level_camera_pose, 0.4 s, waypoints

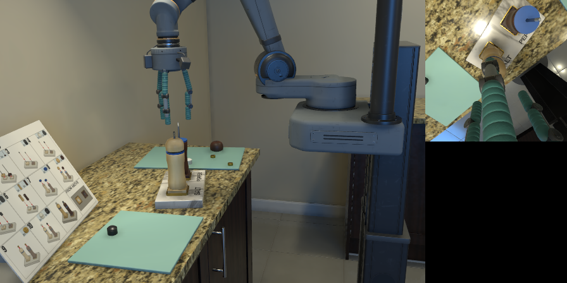R -125 252 1181, 0 100 -1, 24 1 97, 74. Base. Camera 512, -1 27 96, 100 4 0
R469563545500600499524501597074 B500500500

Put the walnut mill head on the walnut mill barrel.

R472565559501600500524500597077 B500499500
